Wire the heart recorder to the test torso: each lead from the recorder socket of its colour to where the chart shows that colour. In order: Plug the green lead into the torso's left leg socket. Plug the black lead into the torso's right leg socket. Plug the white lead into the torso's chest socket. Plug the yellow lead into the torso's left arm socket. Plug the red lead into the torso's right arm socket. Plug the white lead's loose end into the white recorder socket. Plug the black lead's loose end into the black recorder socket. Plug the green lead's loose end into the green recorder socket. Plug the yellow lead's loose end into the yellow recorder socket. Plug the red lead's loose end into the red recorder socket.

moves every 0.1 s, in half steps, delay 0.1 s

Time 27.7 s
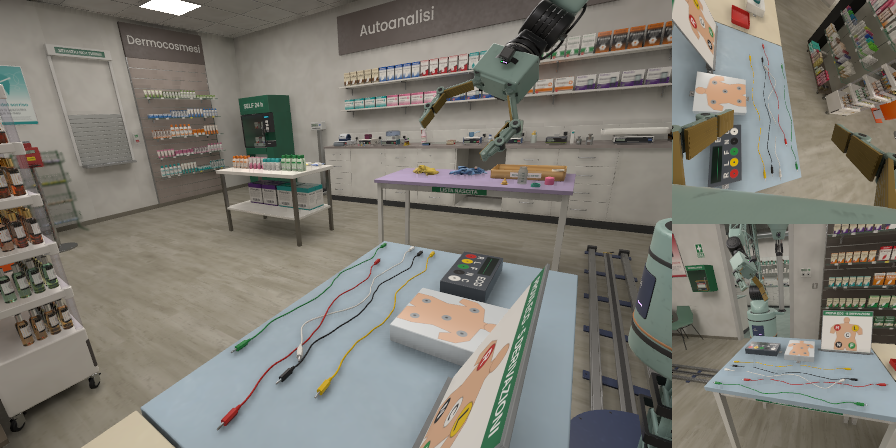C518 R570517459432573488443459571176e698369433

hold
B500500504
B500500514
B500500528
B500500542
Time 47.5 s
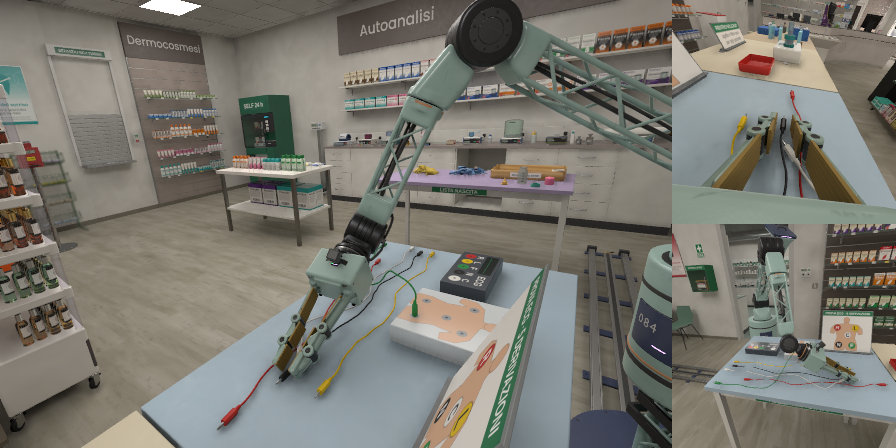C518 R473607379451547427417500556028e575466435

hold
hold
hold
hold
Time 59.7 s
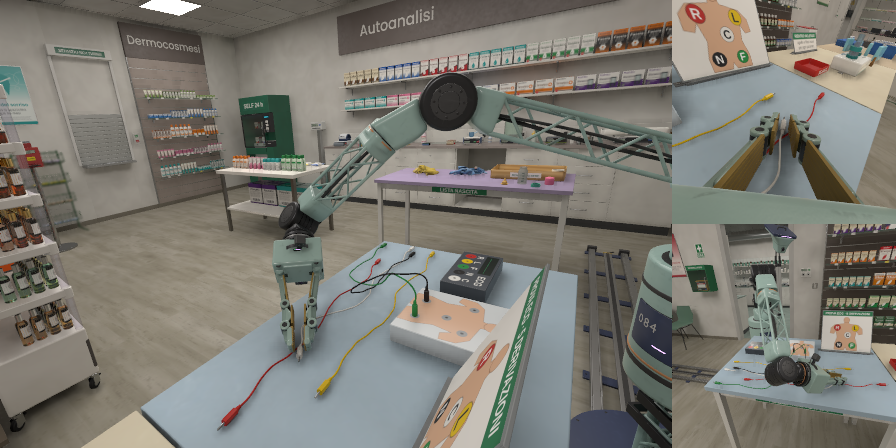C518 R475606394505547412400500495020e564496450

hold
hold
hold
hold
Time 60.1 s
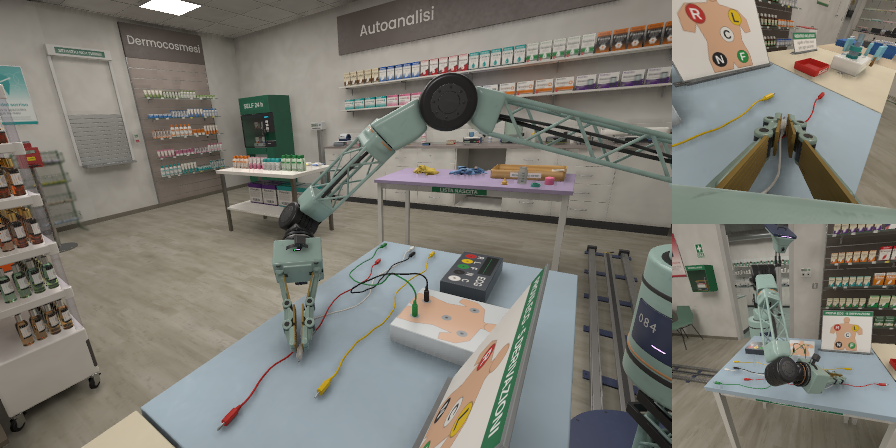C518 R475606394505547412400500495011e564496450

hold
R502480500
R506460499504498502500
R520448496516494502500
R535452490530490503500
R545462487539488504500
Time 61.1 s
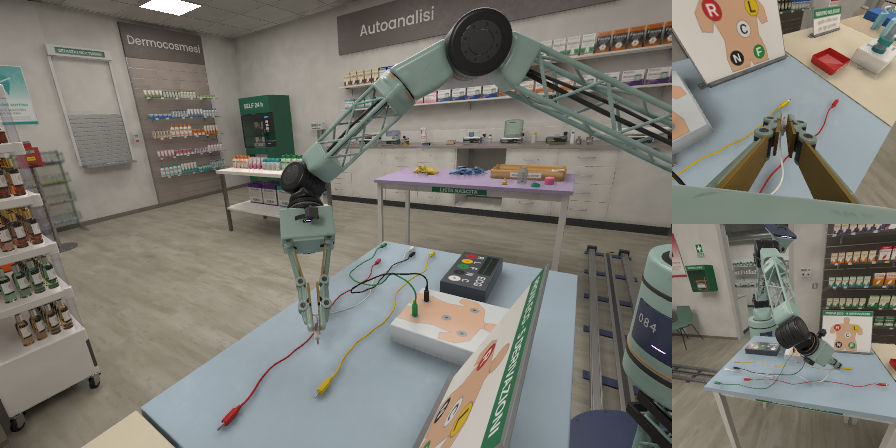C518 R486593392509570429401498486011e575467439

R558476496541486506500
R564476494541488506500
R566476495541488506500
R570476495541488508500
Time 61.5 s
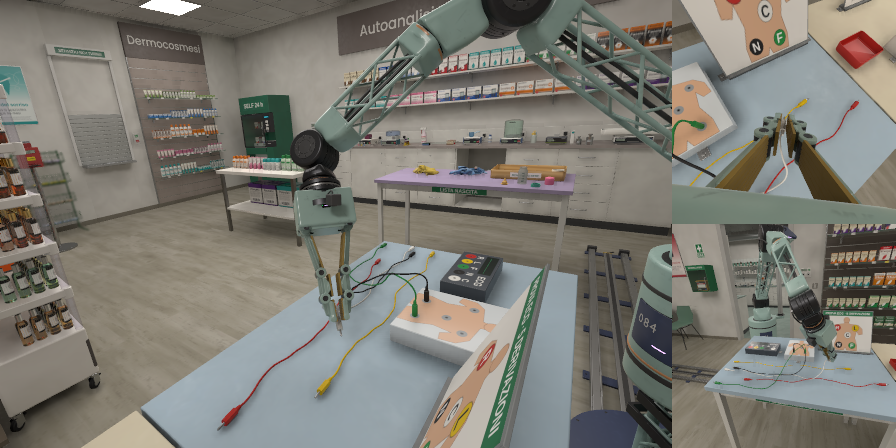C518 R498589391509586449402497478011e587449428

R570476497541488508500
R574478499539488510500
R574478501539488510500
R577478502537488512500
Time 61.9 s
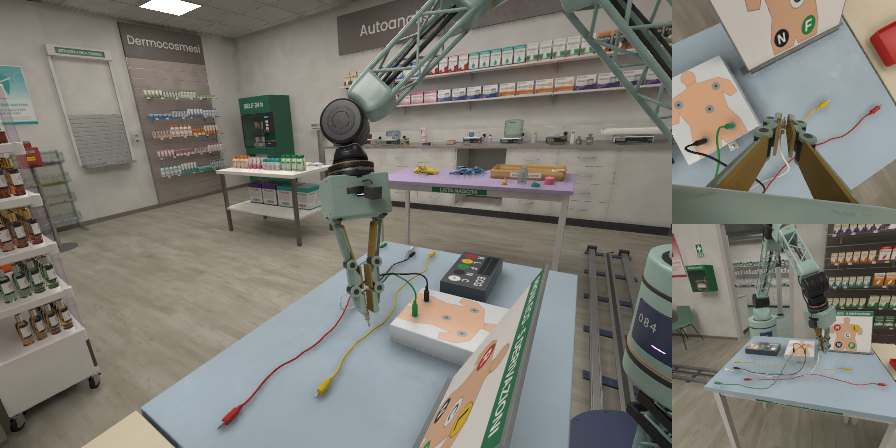C518 R512584390505596474405497470011e602432416

R577480504537486512500
R579484506535486513500
R581486508535484513500
R584486516534484515500
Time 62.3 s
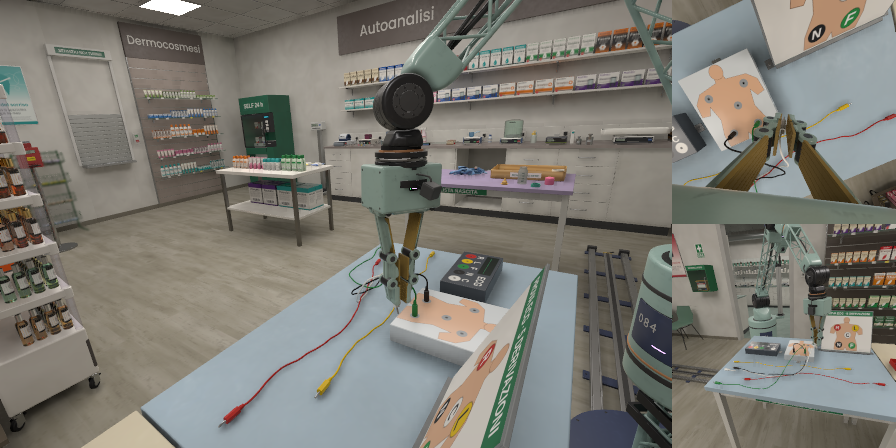C518 R528580391496600497408495461011e619418406

R587486522534484515500
R587490524532482515500
R584498520529480513500
R573506509529478509500
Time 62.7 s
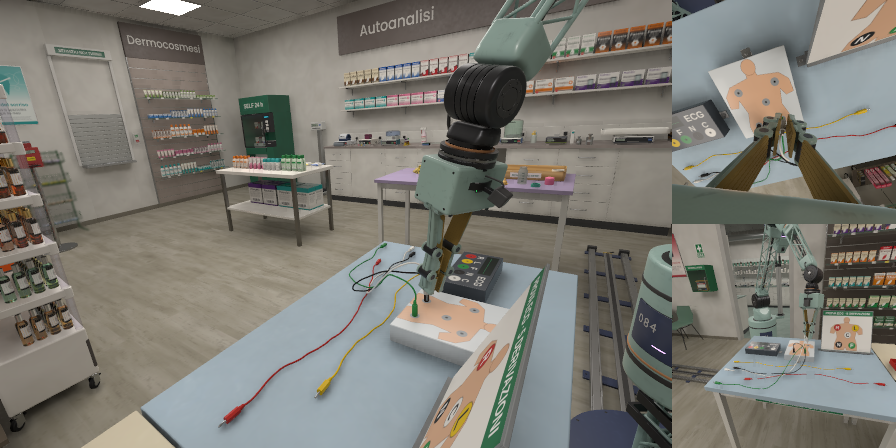C518 R545578395483597517414494449011e636408400

R556516498529478507500
R531526491525480506500
R511534491519484504500
R500532498510490503500
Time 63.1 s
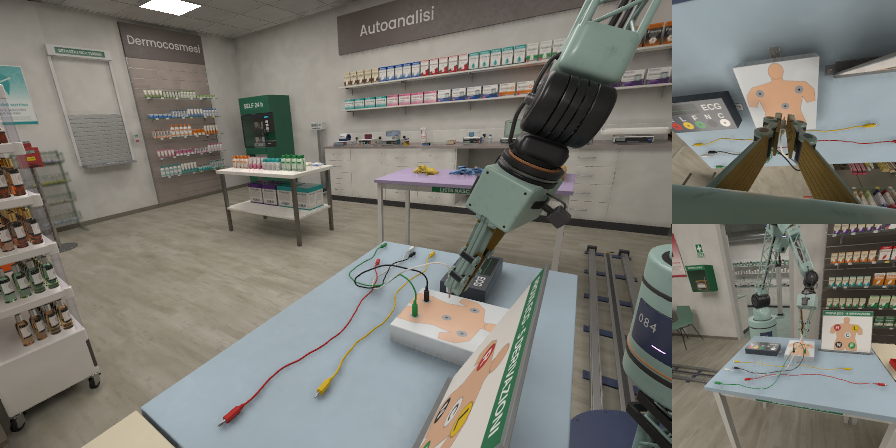C518 R557580396471591531424498435011e643406393

R494526503504494502500
R495514507
R494508505
hold
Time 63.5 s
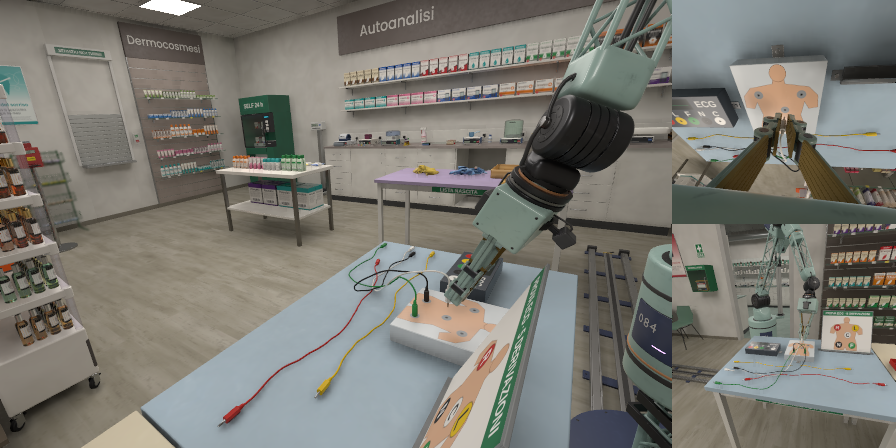C518 R557586396469588534427501432011e638409389

hold
hold
R502510500495500494500
R500520500491500489500
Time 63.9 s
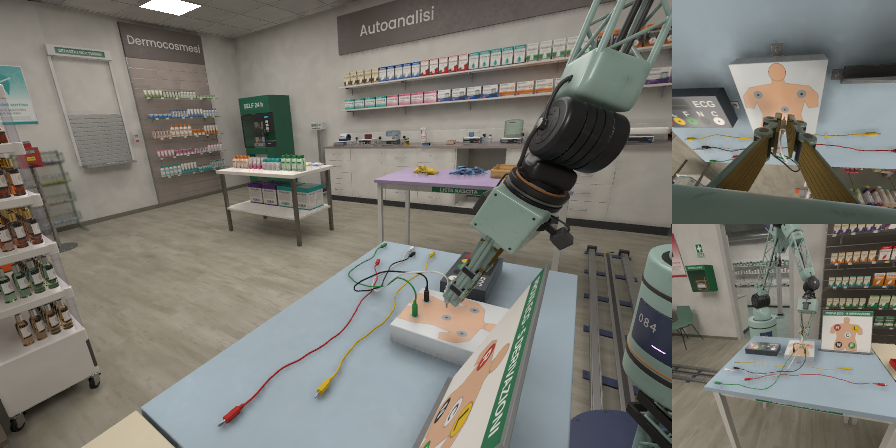C518 R556586396469589534427501432011e638409389

R498524500491500491500
R498520500
R500518500
R500518500
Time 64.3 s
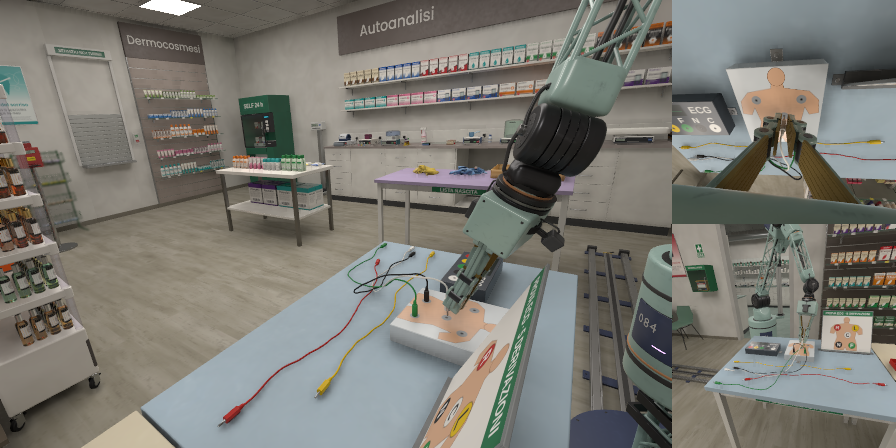C518 R556591396473592530427501432011e635411391

hold
hold
hold
R500510500
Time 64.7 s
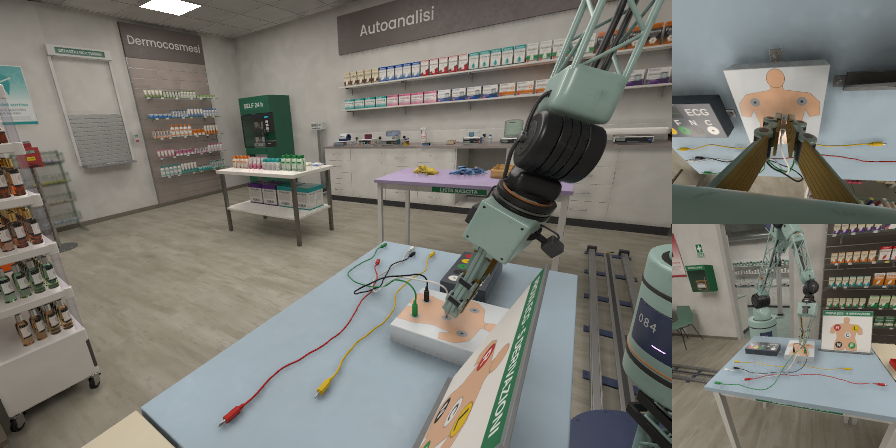C518 R556592396473591530427501432011e633412390

R500520500
R500526500
R502526500
R502524500
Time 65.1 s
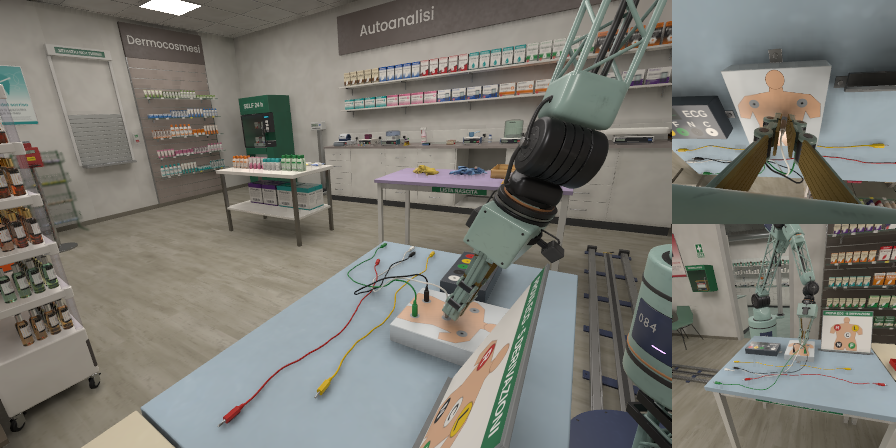C518 R556594396472591531427501432011e631413389

R500522500
hold
hold
R500506502
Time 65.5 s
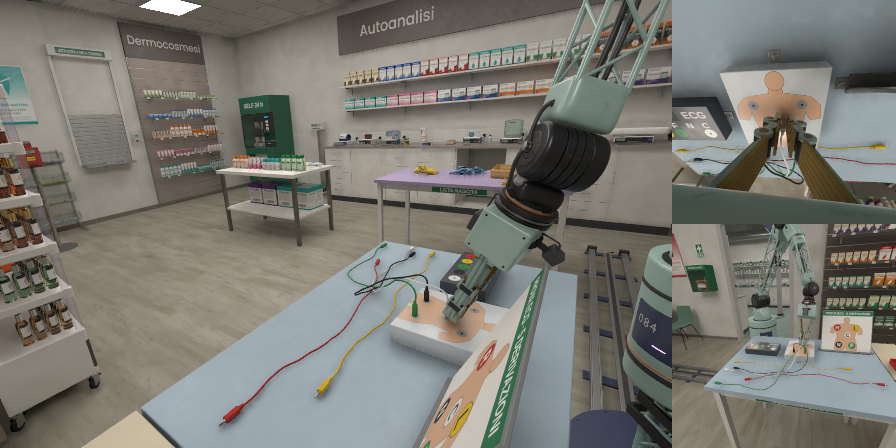C518 R556595396472591531427501432011e631414389

R500500502
R500498502
hold
R500498500
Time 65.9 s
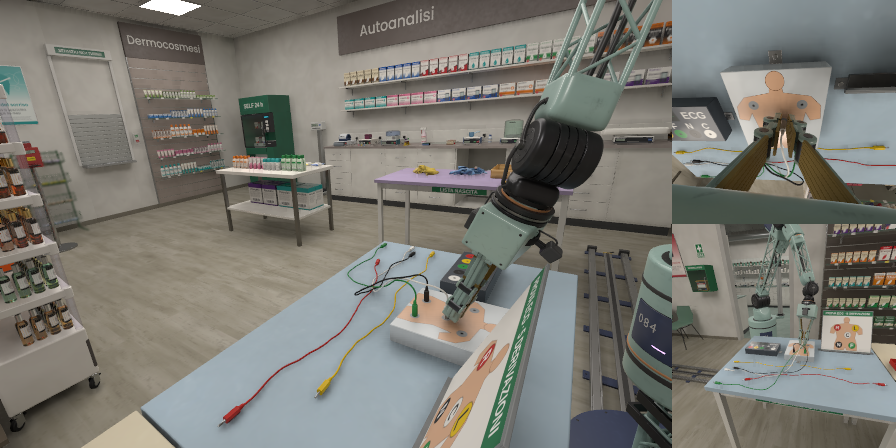C518 R556595396473592529427501432011e631413390

hold
R500498500502500500513
hold
R502496500500500502517
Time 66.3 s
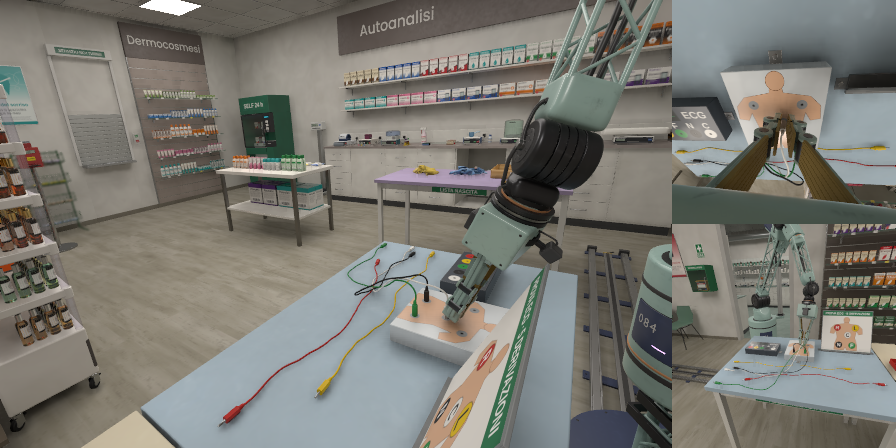C518 R556595396473592530427501432014e631413390

R507478493498502500500
R515456486496504498500
R522444482486510499500
R521450484474518499500
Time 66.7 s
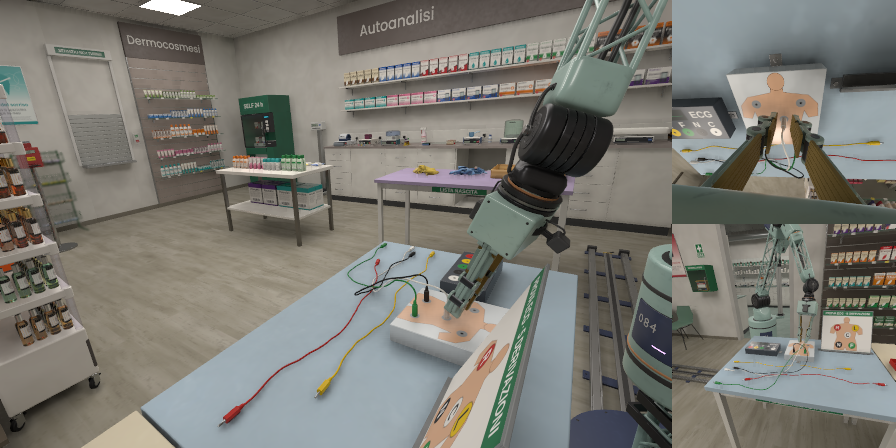C518 R558589394474592529426500433028e635410390

R509460487468522499500
R495468488466522501500
R479476488466524501500
R465480489466526501500
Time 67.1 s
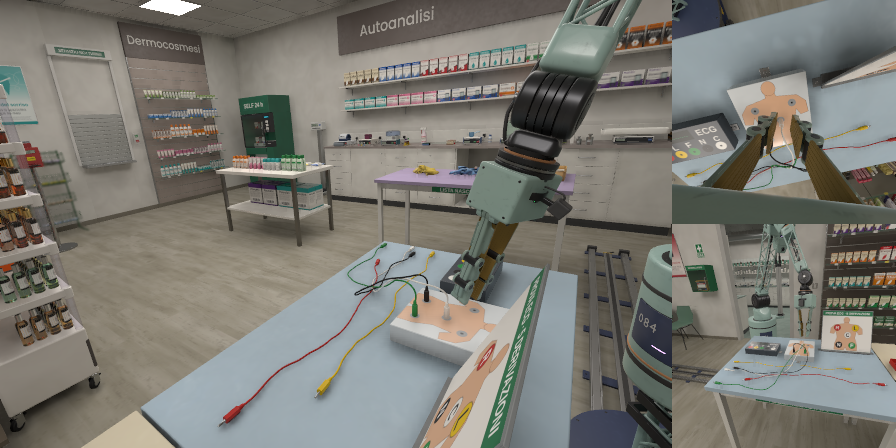C518 R559581391475596512417486446028e645404399

R452488483468526501500
R446496479470526499500
R441504476470526497500
R437508474469524495500
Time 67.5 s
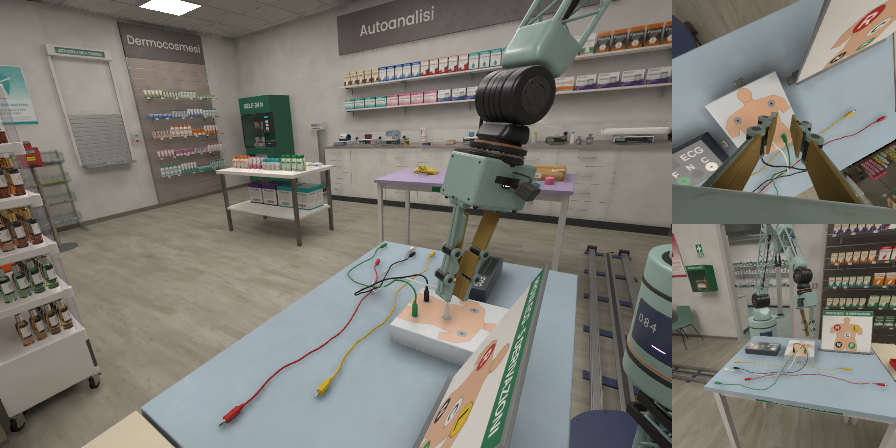C518 R550579387477597496408477467028e643404405

R433506474467524495500
R431506477467524495500
R430504481466524497500
R430506481464524498500
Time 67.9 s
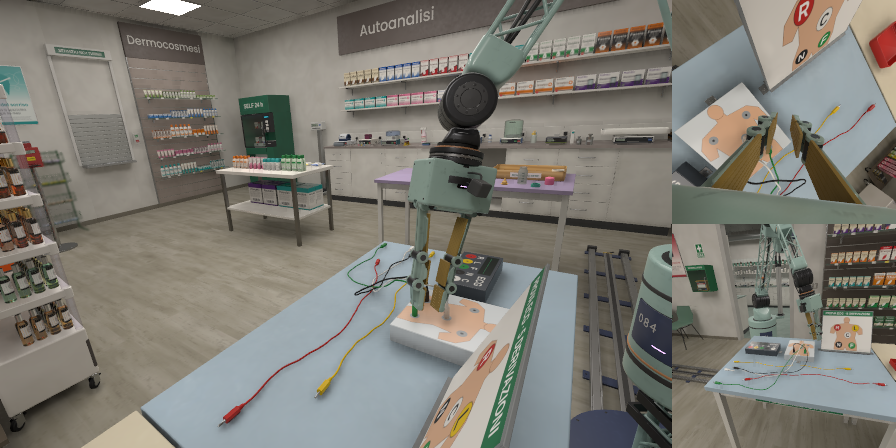C518 R536580383479596480403477489028e633409409

R432508483464522500500
R432510483464522500500
R432510483462522502500
R432510483462522502500
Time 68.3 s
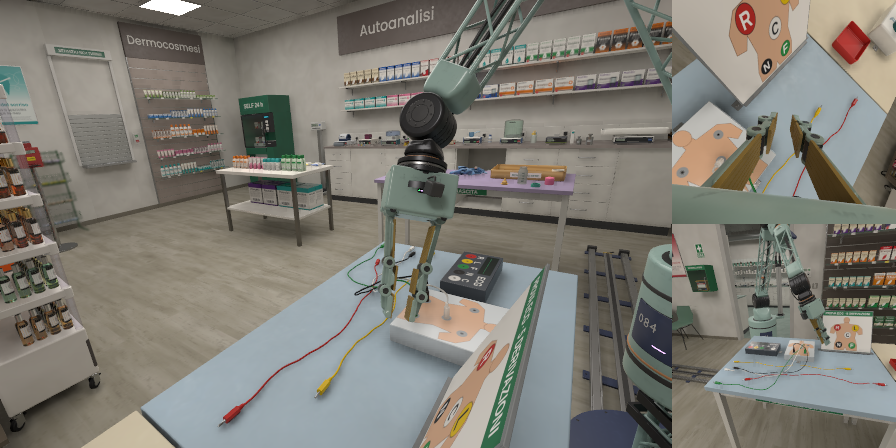C518 R523581379477589461403479510028e621416415

R432512485462522502500
R432514485462522502500
R435516488462522504500
R443520490462522504500
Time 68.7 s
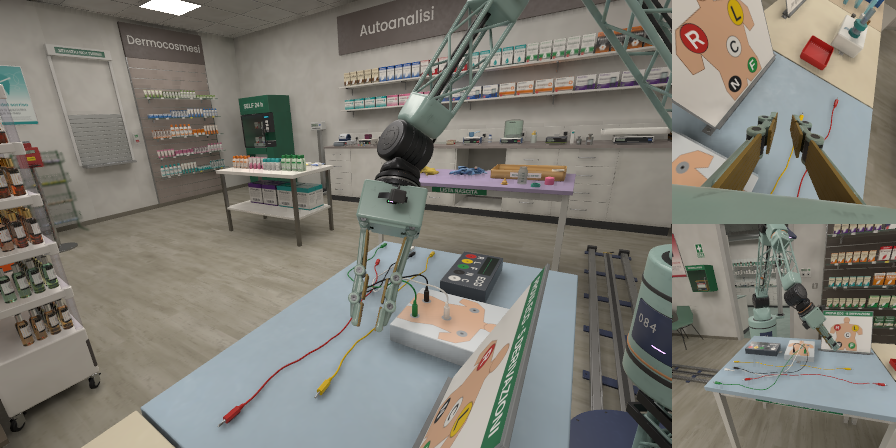C518 R509584375470578445406484530028e610425421

R451524497462520502500
R458528502462520500500
R464532506466518501500
R470532505470516503500
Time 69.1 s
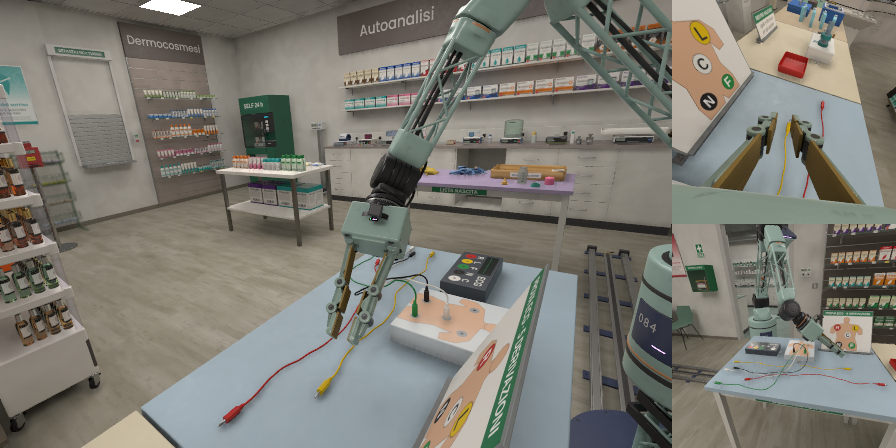C518 R499589375461563432411494545028e598436427

R478530502480512502500
R484528500488508501500
R491518493494504501500
R495512494
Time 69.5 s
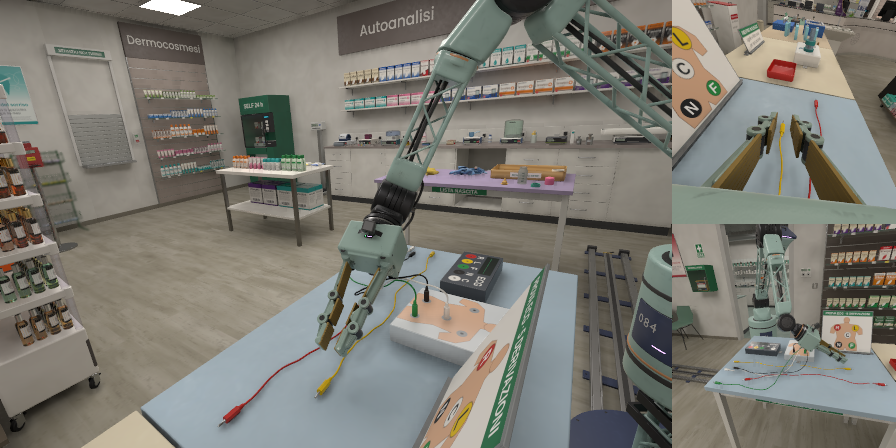C518 R494594375456554428414500552028e590446431

R500504496
hold
hold
R500500500
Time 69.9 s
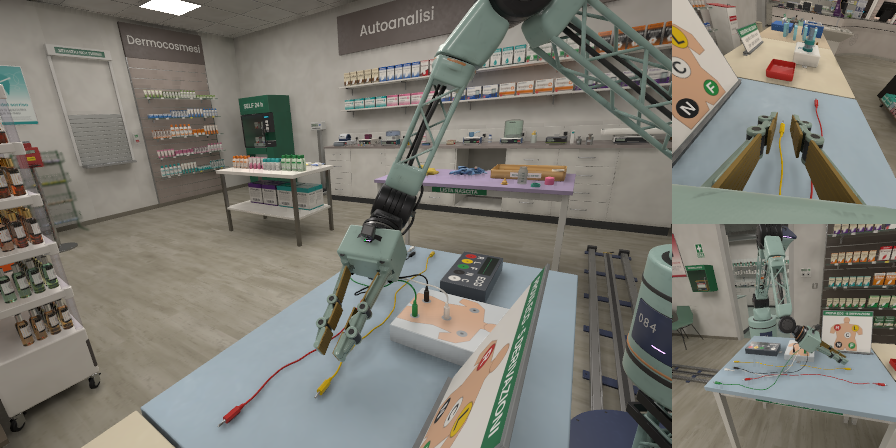C518 R494595374456553428415500552028e588447431

hold
R493510491
R486520479
R485532475
R490536483
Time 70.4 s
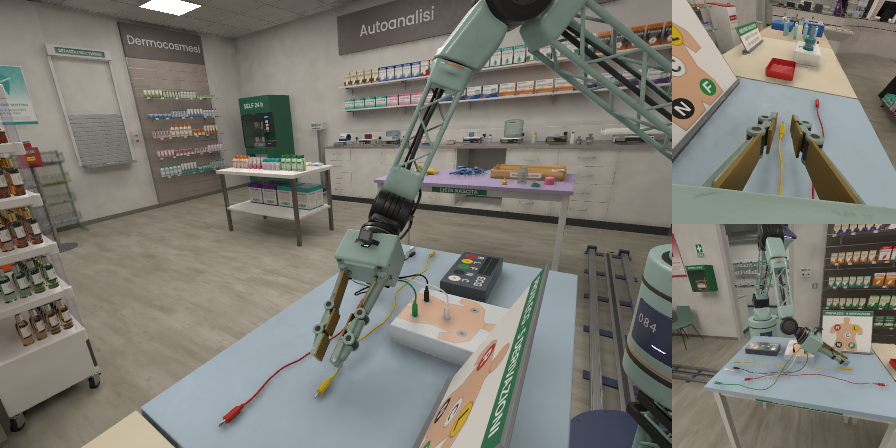C518 R492598372456553428415500552028e587449430

R495534492
R498534496
R500524498
R500516500
